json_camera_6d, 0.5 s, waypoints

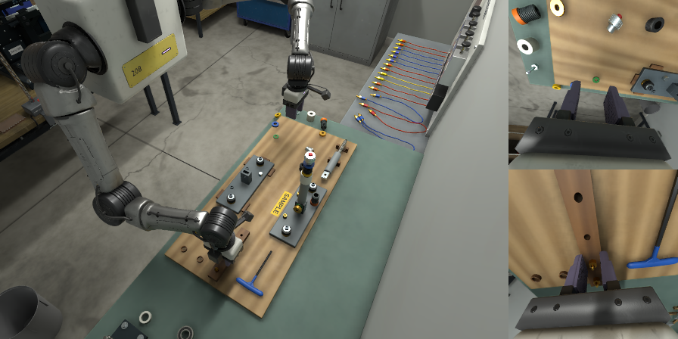R -83 247 864, 1 64 77, 86 39 -33, 24. L 144 -211 1087, 1 64 77, -52 66 -54, 40. Base. Camera 865, -1 -64 -77
{"right": {"position": [-0.083, 0.247, 0.864], "rotation": [0.507, -0.667, 0.546, 0.862, 0.386, -0.328], "gripper": 0.024}, "left": {"position": [0.144, -0.211, 1.087], "rotation": [0.853, 0.395, -0.341, -0.522, 0.660, -0.540], "gripper": 0.040}, "base": [0.000, 0.000, 0.000]}

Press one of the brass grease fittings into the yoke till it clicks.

{"right": {"position": [-0.082, 0.247, 0.864], "rotation": [0.507, -0.667, 0.546, 0.862, 0.386, -0.329], "gripper": 0.000}, "left": {"position": [0.144, -0.211, 1.086], "rotation": [0.853, 0.395, -0.341, -0.522, 0.660, -0.540], "gripper": 0.040}, "base": [0.000, 0.000, 0.000]}
